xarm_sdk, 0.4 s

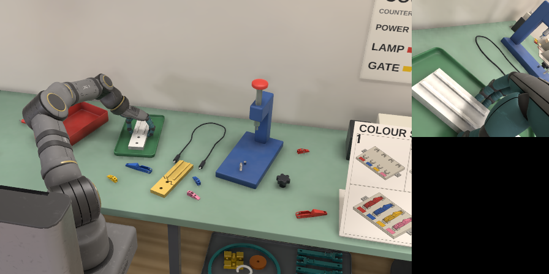R 606 25 19, 14 2 -99, 12 -99 0, 46, tips 13 9 105, 18 68 106, 3 67 106. Base. Camera -762 -463 1010, 80 16 -58, 20 -98 1
arm.set_servo_cartesian([605.9, 24.7, 19.1, -180.0, -8.1, 6.9])
arm.set_gripper_position(482)
arm.move_thumb(12.7, 9.3, 104.7)
arm.move_index(18.0, 67.7, 105.6)
arm.move_middle(3.2, 67.4, 105.7)
base.move(0.0, 0.0, 0.0)

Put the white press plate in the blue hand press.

arm.set_servo_cartesian([606.1, 25.6, 31.3, -179.9, -8.1, 6.9])
arm.set_gripper_position(294)
arm.move_thumb(13.6, 29.4, 101.6)
arm.move_index(17.0, 55.2, 103.4)
arm.move_middle(3.2, 59.6, 103.5)
base.move(0.0, 0.1, 0.0)
